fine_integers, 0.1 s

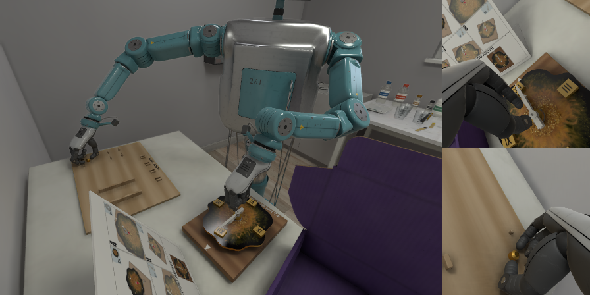R 414 -632 805, 0 0 -100, 98 -20 0, 12, tips 17 28 107, 17 66 108, 7 43 74. L 557 -15 898, -12 7 -99, -85 51 14, 6, tips 15 -32 124, 15 -62 125, 6 -44 74. Base. Camera 953 16 1288, -85 -18 -50, -24 97 5
41413,-63224,80503,-24273,-19917,16,1157,1725,2833,10680,1725,6636,10804,661,4343,7378,55696,-1452,89849,15069,-26696,-1839,588,1522,-3185,12411,1532,-6197,12522,648,-4350,7429,0,0,0

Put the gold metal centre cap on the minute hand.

41416,-63211,80499,-24268,-19925,26,1102,1723,2972,10681,1708,6489,10803,661,4345,7391,55681,-1435,90051,15068,-26689,-1859,593,1544,-3199,12412,1496,-6146,12513,643,-4345,7434,-1,-12,2
